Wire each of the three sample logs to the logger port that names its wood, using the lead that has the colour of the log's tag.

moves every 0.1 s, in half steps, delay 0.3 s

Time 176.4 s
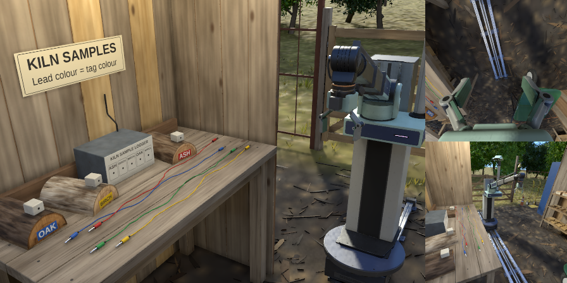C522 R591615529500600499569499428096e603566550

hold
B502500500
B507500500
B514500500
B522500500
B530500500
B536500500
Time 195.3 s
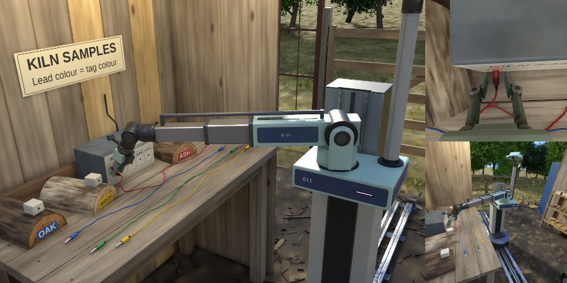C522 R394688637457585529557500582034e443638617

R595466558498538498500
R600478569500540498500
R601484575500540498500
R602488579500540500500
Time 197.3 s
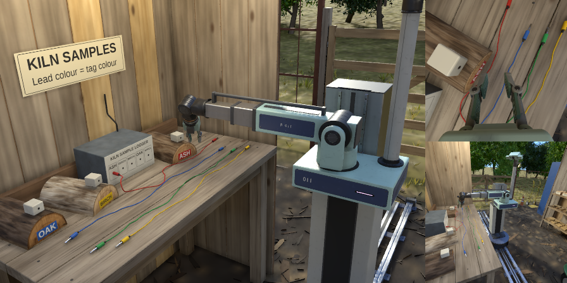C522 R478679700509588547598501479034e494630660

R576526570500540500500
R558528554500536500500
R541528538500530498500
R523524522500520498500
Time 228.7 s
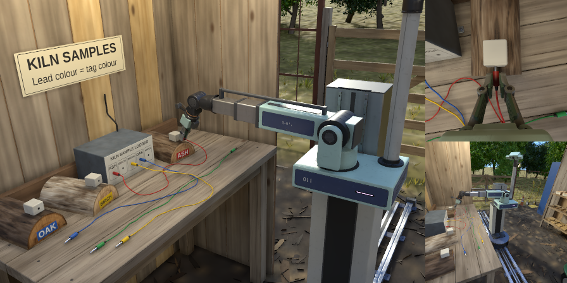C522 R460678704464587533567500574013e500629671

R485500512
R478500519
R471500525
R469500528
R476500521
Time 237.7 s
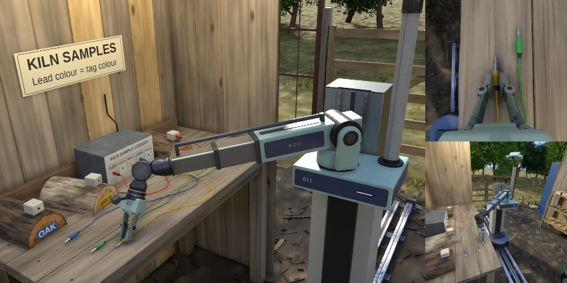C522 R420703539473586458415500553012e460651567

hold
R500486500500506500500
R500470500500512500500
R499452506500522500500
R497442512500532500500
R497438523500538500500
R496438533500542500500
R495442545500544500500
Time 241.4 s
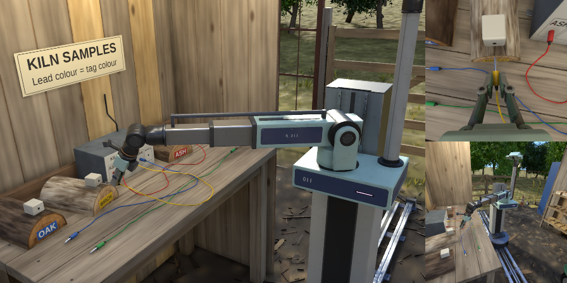C522 R402678592453586519538500592012e453629583

R479500508
R479500508
R479500510
R475500511
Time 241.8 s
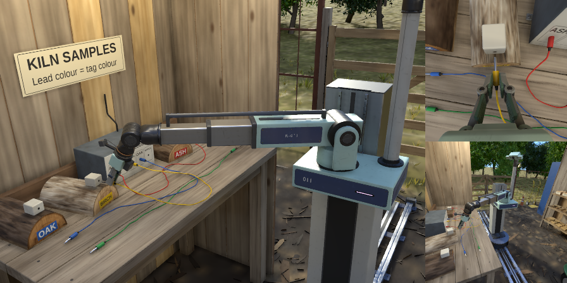C522 R398678594454586519539500592012e449629584

R471500511
R467500512
R465500514
R469500512
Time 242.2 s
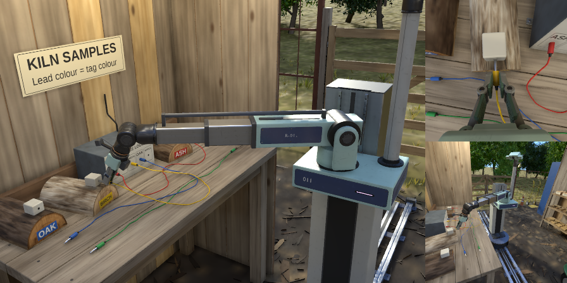C522 R394678596454586519539500592012e444629586

R473500509
R481502506
hold
hold
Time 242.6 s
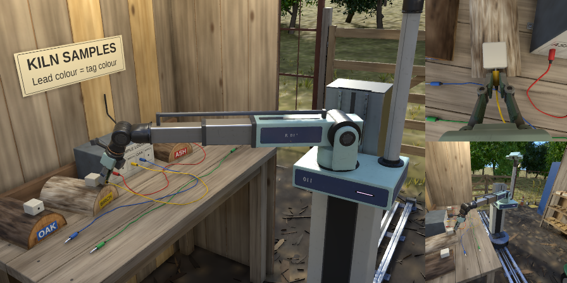C522 R389678598454587519539500592012e440629587

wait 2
R492500503
R498500500
R502500500
R504500500
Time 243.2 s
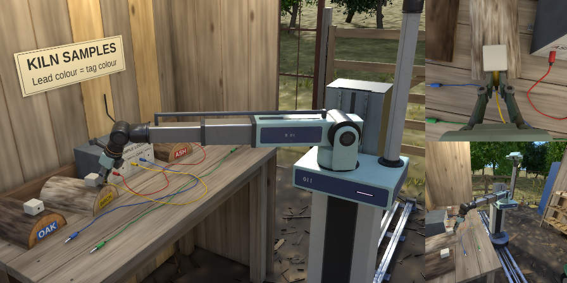C522 R389678598455587519538500592012e440629587

hold
hold
R504500500500502500521
hold
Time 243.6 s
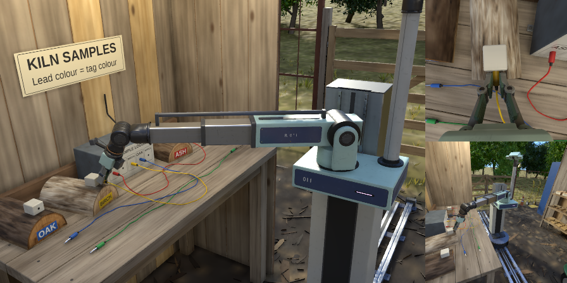C522 R389678598453586519538500592012e441629587

hold
hold
hold
hold
hold
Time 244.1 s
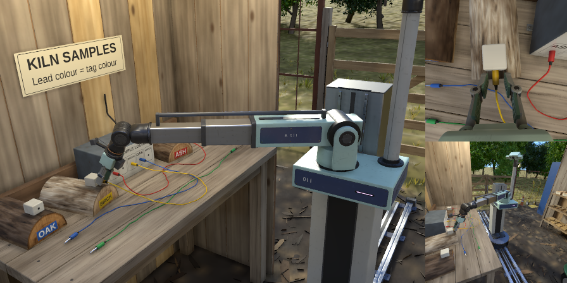C522 R390678598454586520539500592034e441629587

hold
R504490498
R511480495500498500500
R519472488500488500500
R524472481500476502500
R520478467500464502500
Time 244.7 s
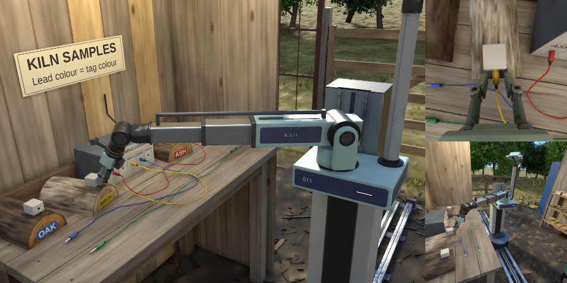C522 R390676597453586519539500592034e442628587

R517484458500458502500
R508494449500454500500
R500502444500452500500
R491508443500452500500
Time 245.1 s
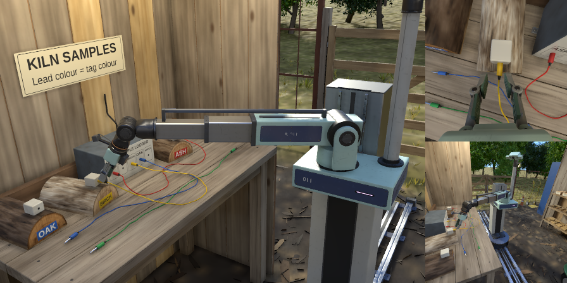C522 R394672592450586511521500598034e447625587

R488510445500452500500
R484512447498452502500
R482514448498452502500
R480518450498452502500
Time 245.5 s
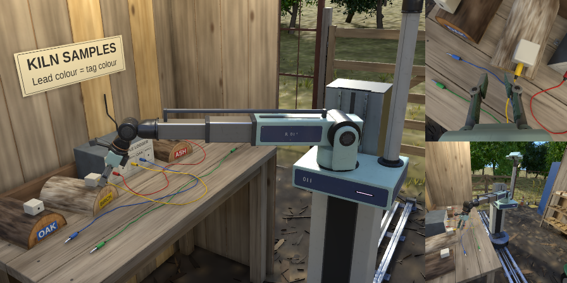C522 R393673582449586496492500600034e447625585

R480520450500452500500
R478520452500452500500
R477522454500452500500
R475522455500454500500
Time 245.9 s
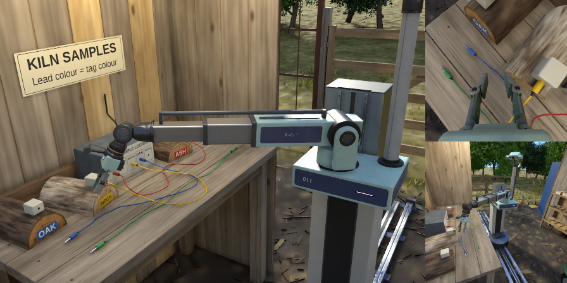C522 R390676573452585481463500593034e442628585

R473524457498454500500
R473524457498452502500
R471526461498452502500
R472526465500452500500
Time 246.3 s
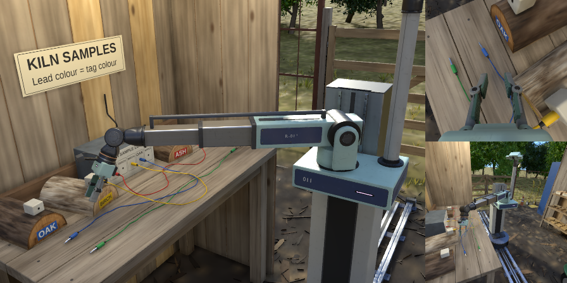C522 R385680565459585468438500578034e433631584

R473526471500454500500
R475524479500460500500
R480522484500468500500
R487520489500478500500
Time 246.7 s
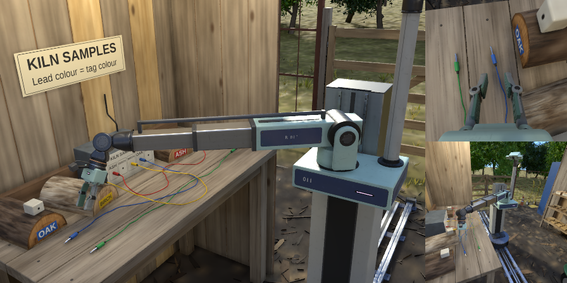C522 R380685558470585457418500557034e422636584

R493516491
R497510494
hold
R500502500
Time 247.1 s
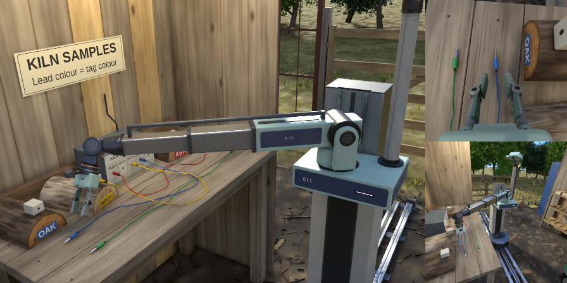C522 R377688556477585453410500543034e415639584

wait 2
R495518491
R490536479
R484554468498500500500
R482558466
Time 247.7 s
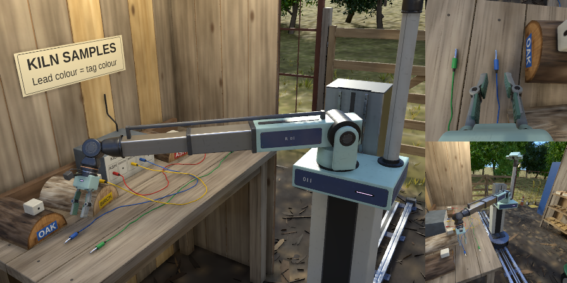C522 R377689555477585453410500543034e415640583

R484552470
R487542475
R492528483
R495518491
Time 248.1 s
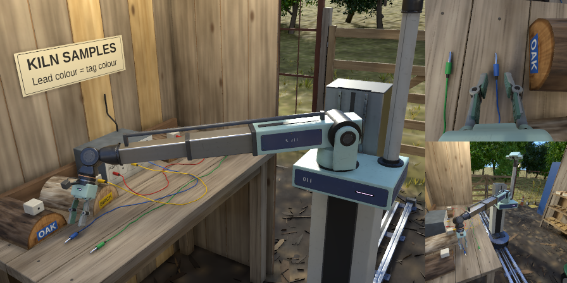C522 R375698550477585452410500543034e412649578

hold
R500504498
hold
R500500500500500500466
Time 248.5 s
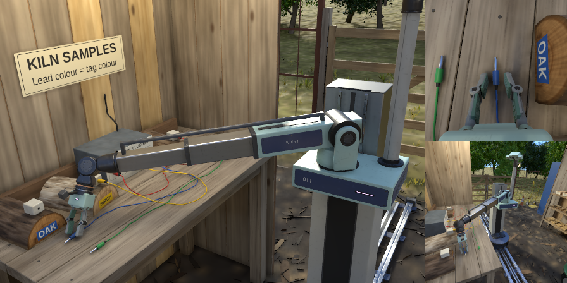C522 R373703547477585452410500543034e411653576

hold
hold
hold
hold
hold
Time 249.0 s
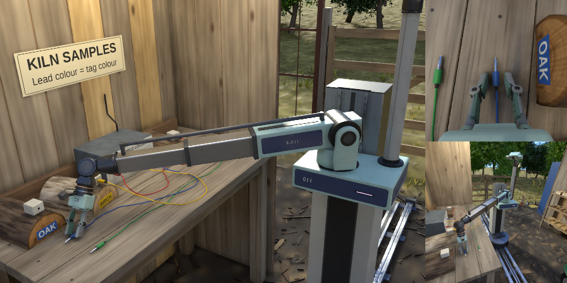C522 R373703547477585452410500543024e411653576

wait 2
R500492500500506500500
R500484500500512500500
R500474500500522500500
R500470500500532500500
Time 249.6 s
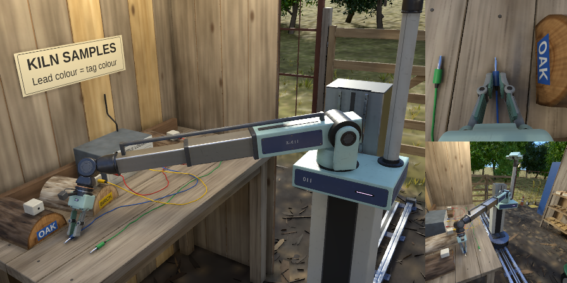C522 R373703547477585452410500544012e411652576

R498466500500540500500
R498462500500544502500
R498460498500548502500
R500460496500548500500
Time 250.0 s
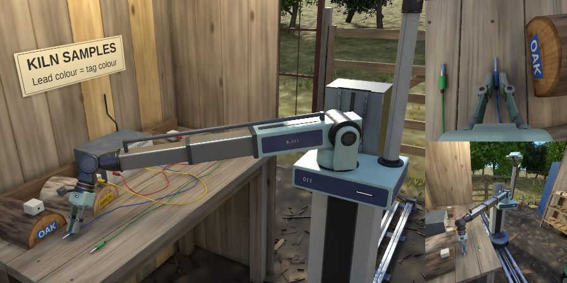C522 R373698547469585457419500559012e415648574

R499462494500548500500
R497462494500548500500
R497460492500548500500
R499462490500548500500
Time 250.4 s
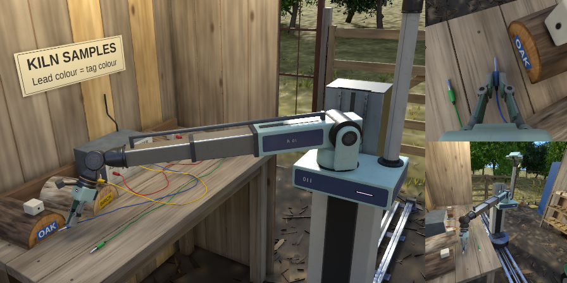C522 R373691547458585468439500580012e422642568

R499464490500548500500
R498464486500546502500
R498464484500546502500
R498466482500548500500
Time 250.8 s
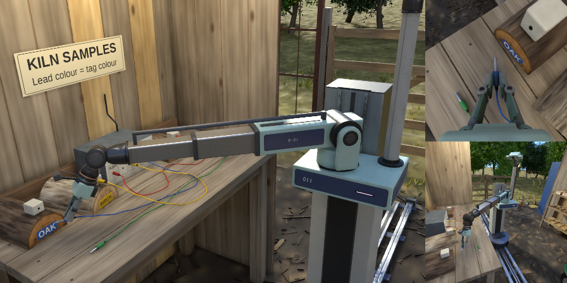C522 R372684545450585482465500594012e425636560

R498470478500548500500
R493474477500548500500
R491482473500548500500
R485492474500548500500
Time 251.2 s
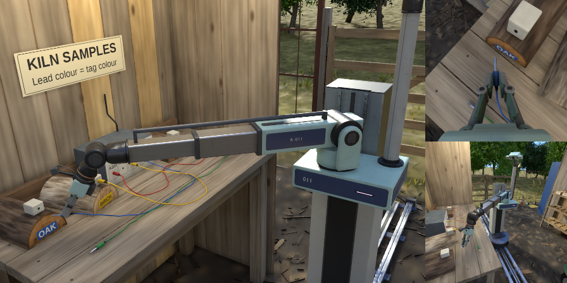C522 R372678542447585497494500600012e427630550

R480504482500548500500
R475512497500546500500
R475512507498542500500
R475506511500538500500
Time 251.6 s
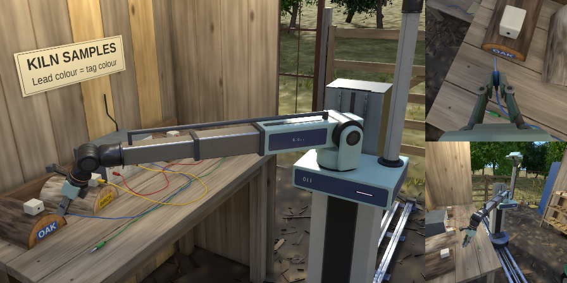C522 R370676538448585513523500597012e423629538

R477502513500528500500
R479500512500520500500
R483500512
R487498508
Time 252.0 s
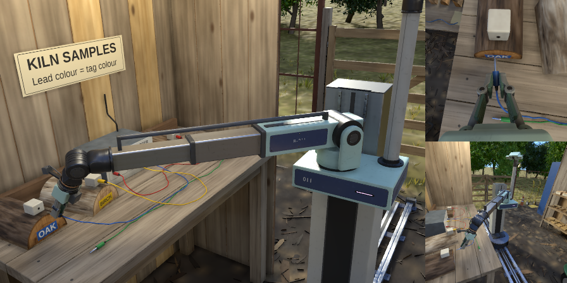C522 R365678539452585524545500589012e416630533

R493498505500502500500
hold
hold
hold
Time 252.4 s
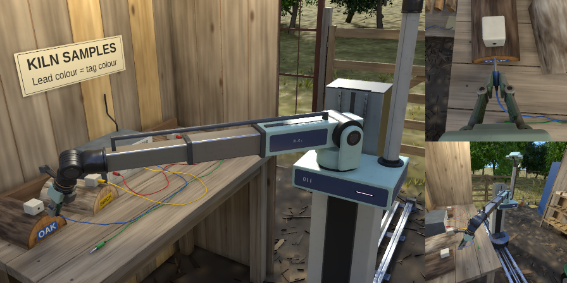C522 R363678541454585526549500587012e413630533

R491500505
R481500508
R475502513
R473502513500502500500
R477500513
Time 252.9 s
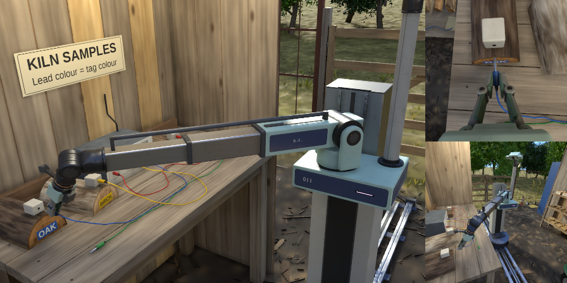C522 R361677542454585526550500587012e412630534

R479498510
R481498510
R479500512
R476500515
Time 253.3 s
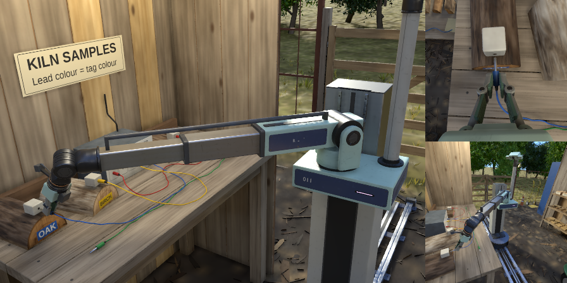C522 R357678544454585527550500586012e407630535

R474502515
R470500518
R468500518
R472500517
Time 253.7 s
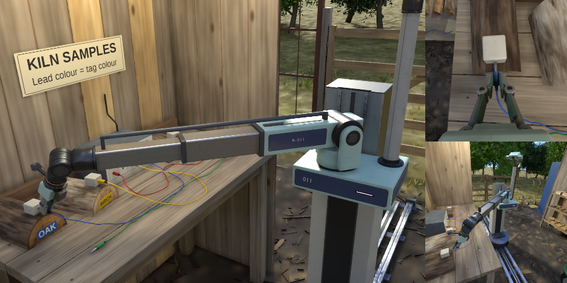C522 R353678546454585527550500586012e404630537

R474500515
R481500510
R485500508
hold
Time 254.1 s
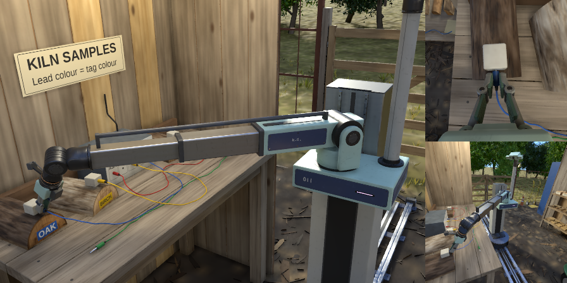C522 R350678548455585526550500586013e400630539

R487500508502500504500
hold
hold
R494500503
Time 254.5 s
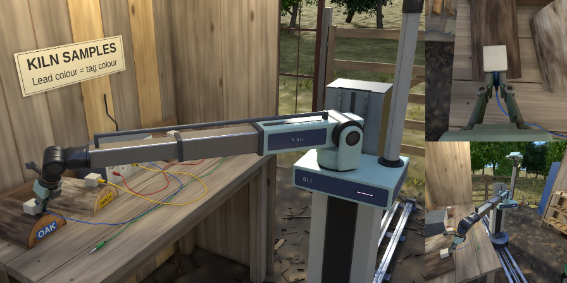C522 R349678548455585526550500586012e399630539

R498500500
R500500500
R502500500
R502500500
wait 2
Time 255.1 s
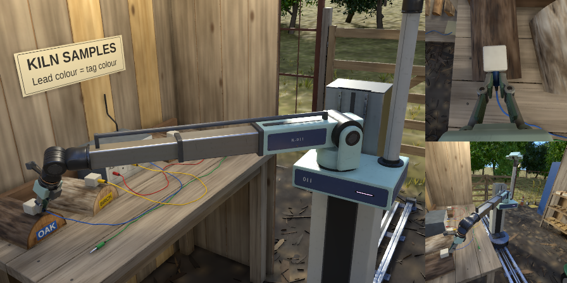C522 R349678548454585527550500586012e400630539

R502500500500500500521
hold
hold
hold
hold
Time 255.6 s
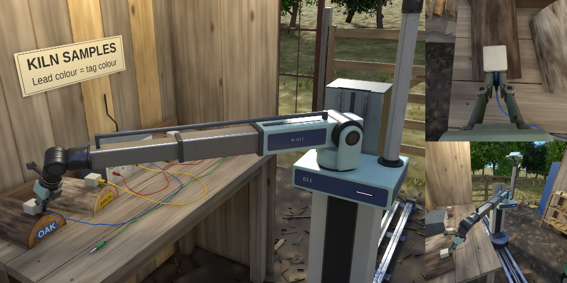C522 R349678548454584527550500587015e400630539

hold
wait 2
R507486495
R517470488
R532450478
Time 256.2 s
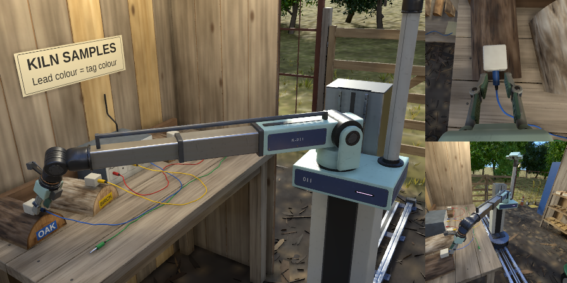C522 R349678548454584527550500587034e400630539

R545440467
R559438453
R568440442
R573448433
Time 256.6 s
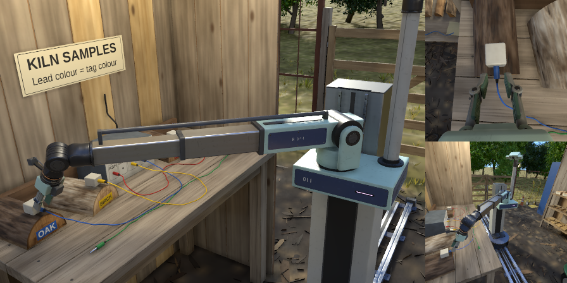C522 R354670545454584527550500587034e405623536

R574454429
R574458427
R576462425
R576468423
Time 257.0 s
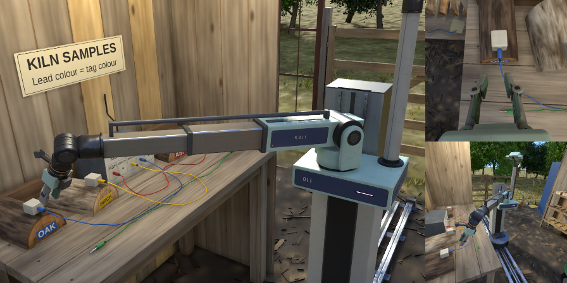C522 R367660534453584527550500587034e417615526

R576470423
R572472425
R565476432
R550484446
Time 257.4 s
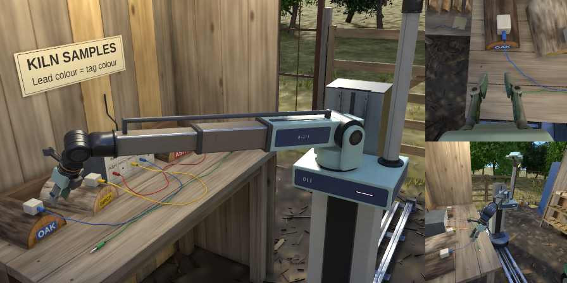C522 R380654520453584527550500587034e430609514

R536488462
R520494480
hold
hold
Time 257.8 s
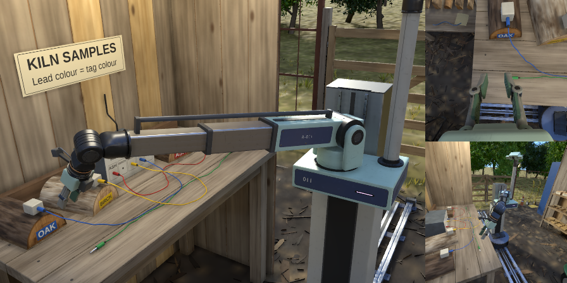C522 R390651509453584527550500587034e439606505

hold
hold
hold
hold
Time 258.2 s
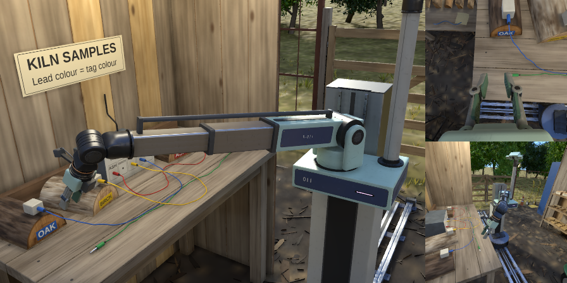C522 R391650508454584527550500586034e440606504

hold
hold
hold
hold
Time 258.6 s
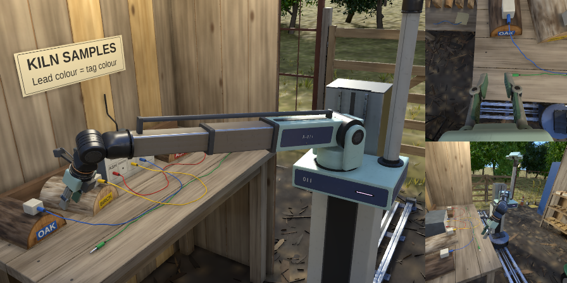C522 R391650508454584527550500587034e440606504

hold
hold
hold
hold
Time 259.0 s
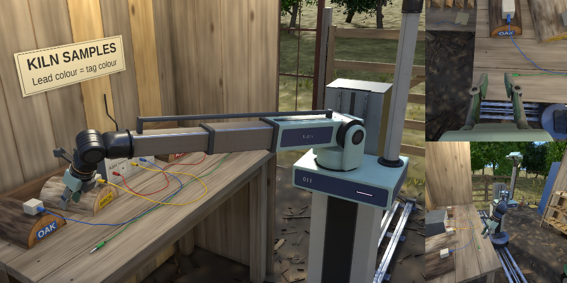C522 R391650508454584527550500587034e440606504

done
